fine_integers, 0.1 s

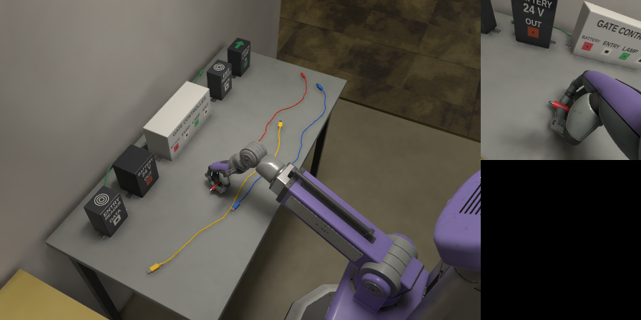R 640 -27 14, 3 35 -94, 95 -29 -8, 0, tips 18 37 104, 19 57 104, 7 32 70, -8 29 64, -17 31 56. Base. Camera 151 673 1156, 32 -57 -76, -87 -49 0
64013,-2691,1413,-23038,-16753,-3355,0,1786,3666,10445,1904,5714,10355,674,3225,7014,-776,2859,6396,-1707,3112,5643,0,0,0

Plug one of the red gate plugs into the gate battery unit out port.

65501,-1458,2822,-24209,-15096,-3696,0,1851,4102,10110,2029,5180,10078,671,3236,7000,-793,2874,6270,-1647,3097,5751,0,6,0
